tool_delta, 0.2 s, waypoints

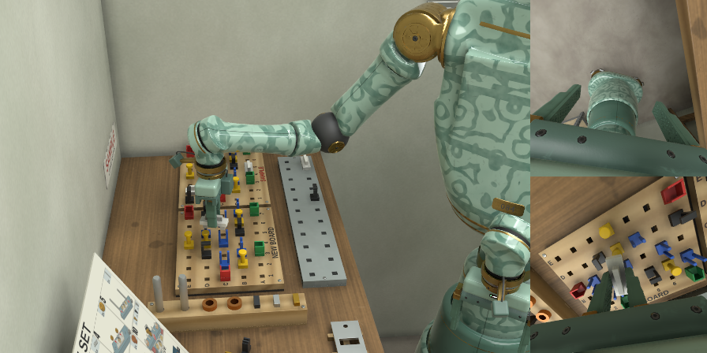R -115 869 1248, 1 100 1, 17 -1 98, 21. L 401 875 891, 0 100 0, -85 0 52, 110. Base. Camera 1774, 0 52 85, 100 0 0

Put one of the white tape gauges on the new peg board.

R514446504501501480479 L500500500 B500500500
